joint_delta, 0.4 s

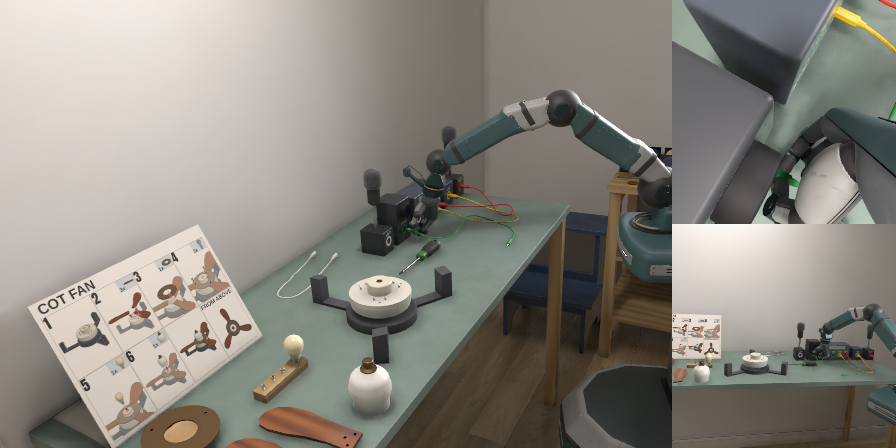R joints 1 43 77 47 121, 727 12 27, 49 51 -71, -27 -68 -68, 1, tips 18 34 106, 19 55 108, 7 45 63. Torso joints 484. Base. Camera 464 1680 746, 27 -89 -37, -96 -25 -10

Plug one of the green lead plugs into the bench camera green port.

R501507480512499499t501513493i502487491m500500500
